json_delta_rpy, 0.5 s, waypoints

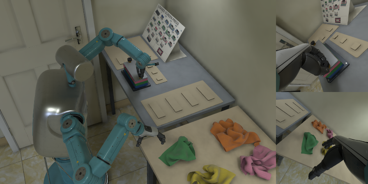R 474 -370 194, 0 0 -100, 100 0 0, 96, tips 15 -12 123, 21 106 124, 4 106 125. L 556 247 112, 0 0 -100, 12 -99 0, 27, tips 15 -25 126, 24 -66 126, 7 -66 127. Base. Camera 273 -1202 1318, 13 72 -68, 98 -20 -2

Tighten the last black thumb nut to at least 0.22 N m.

{"right": {"position": {"x": 0.2, "y": -0.1, "z": -0.2}}, "left": {"position": {"x": -0.1, "y": -0.7, "z": -1.5}, "rotation": {"roll": -0.1, "pitch": 0.0, "yaw": -1.1}, "grip": 0.10, "thumb": {"thumb_x": 4.3, "thumb_y": -37.0, "thumb_z": -15.5}, "index": {"index_x": -3.0, "index_y": 16.6, "index_z": -7.2}, "middle": {"middle_x": -0.8, "middle_y": 17.3, "middle_z": -9.7}}, "base": {"forward": 0.0, "left": 0.1, "turn_left": 0.0}}
